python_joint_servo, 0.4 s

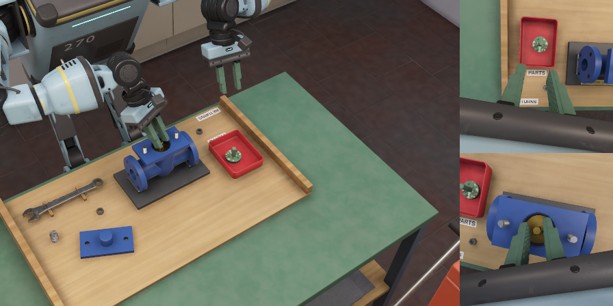R joints 121 27 -85 110 -109 81 59, 531 -39 154, 42 19 -89, 41 -91 0, 19. L joints 132 45 -85 115 -94 88 61, 515 179 216, 38 -6 -92, -17 -99 -1, 30. Torso joints 394. Base. Camera 1468 -558 1341, -52 41 -75, 57 82 5
right.servo_j([2.114, 0.474, -1.477, 1.912, -1.895, 1.416, 1.030])
right.gripper.move(0.019)
left.servo_j([2.311, 0.793, -1.492, 2.013, -1.647, 1.541, 1.057])
left.gripper.move(0.030)
torso.move(0.394)
base.move(0.000, 0.000, 0.000)

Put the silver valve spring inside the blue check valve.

right.servo_j([2.121, 0.478, -1.470, 1.918, -1.885, 1.424, 1.030])
right.gripper.move(0.026)
